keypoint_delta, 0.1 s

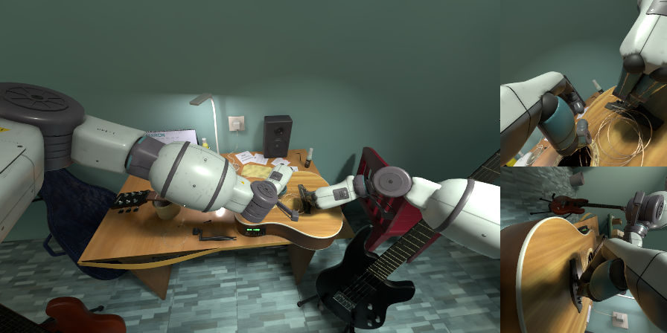R 224 519 443, -24 70 67, -94 0 -34, 0, tips 21 50 154, 27 64 155, 9 56 78. L 127 507 485, 21 87 45, -36 50 -79, 4, tips 24 -41 133, 27 -76 135, 9 -55 92. Base. Head -6 40. Camera 636, 0 64 76, 100 0 0

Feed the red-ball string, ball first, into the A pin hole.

R500500500501501500501501500t502518494i501484494m500500501 L500500500502498504499502497t500499501i500500500m500500500 B500500500 E500500
